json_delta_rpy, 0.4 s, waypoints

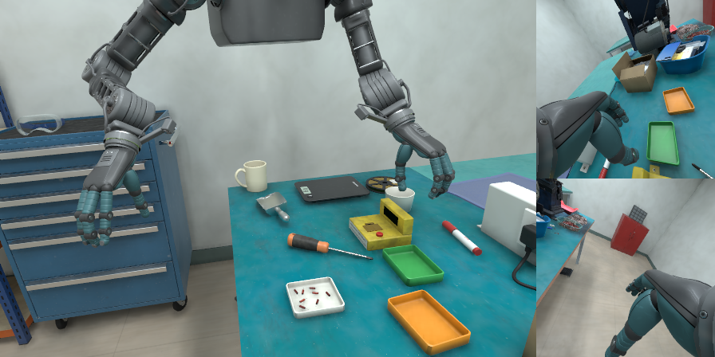R 401 -494 928, 13 2 -99, 77 -63 9, 96, tips 15 -12 123, 21 106 124, 4 106 125, -13 107 122. L 532 79 914, 7 -7 -100, -96 -28 -5, 50, tips 15 -14 125, 21 -79 125, 4 -80 125, -12 -78 122. Base. Camera 984 -450 1196, -86 36 -35, 41 91 -6

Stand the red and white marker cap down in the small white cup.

{"right": {"position": {"x": 0.4, "y": 0.4, "z": -0.1}}, "left": {"position": {"x": 20.5, "y": 74.7, "z": -26.8}, "rotation": {"roll": -2.2, "pitch": -0.9, "yaw": 28.8}, "grip": 0.37, "thumb": {"thumb_x": 0.5, "thumb_y": -12.5, "thumb_z": -1.3}, "index": {"index_x": 0.0, "index_y": 8.1, "index_z": -0.5}, "middle": {"middle_x": 0.0, "middle_y": 5.0, "middle_z": -0.8}, "ring": {"ring_x": 0.0, "ring_y": 2.5, "ring_z": 0.0}}, "base": {"forward": -0.1, "left": -0.1, "turn_left": 0.0}}
